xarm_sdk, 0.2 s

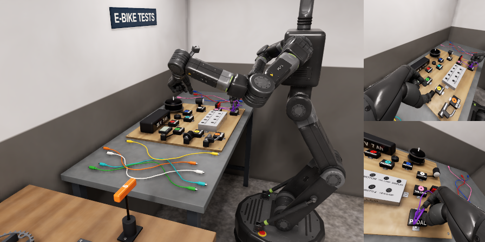R 339 -149 896, 7 26 -96, 96 -29 -1, 0, tips 15 36 125, 16 54 126, 6 43 72, -10 41 64, -21 40 57. L 438 400 1112, -29 -49 -82, -87 50 0, 10, tips 15 -29 125, 15 -64 126, 6 -44 74, -10 -40 66, -21 -39 60. Base. Camera 21 1519 1421, 35 -87 -35, -93 -36 -2
right.set_servo_cartesian([338.8, -149.0, 896.5, -179.6, -15.7, 73.1])
right.set_gripper_position(0)
right.move_thumb(14.9, 35.9, 124.8)
right.move_index(16.1, 54.4, 126.2)
right.move_middle(6.4, 43.4, 71.9)
right.move_ring(-10.0, 40.5, 63.6)
right.move_little(-20.9, 39.9, 57.4)
left.set_servo_cartesian([438.2, 400.0, 1112.1, 179.7, -34.7, -119.8])
left.set_gripper_position(90)
left.move_thumb(14.9, -28.9, 124.6)
left.move_index(15.5, -64.3, 125.7)
left.move_middle(6.1, -43.8, 74.4)
left.move_ring(-10.0, -40.1, 66.3)
left.move_little(-21.3, -39.2, 59.7)
base.move(0.0, 0.0, 0.0)

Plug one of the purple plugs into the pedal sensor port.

right.set_servo_cartesian([337.1, -149.0, 889.9, -179.4, -15.6, 73.1])
right.move_thumb(15.2, 38.7, 124.2)
right.move_index(16.2, 52.1, 125.6)
right.move_middle(6.5, 43.4, 71.5)
right.move_ring(-10.2, 40.8, 63.8)
right.move_little(-20.6, 39.9, 57.4)
left.set_servo_cartesian([438.3, 399.9, 1112.1, 179.6, -34.7, -119.7])
left.set_gripper_position(91)
left.move_index(14.9, -64.5, 125.8)
left.move_middle(6.1, -43.7, 74.4)
left.move_little(-20.6, -39.3, 59.2)
base.move(0.1, 0.2, 0.0)
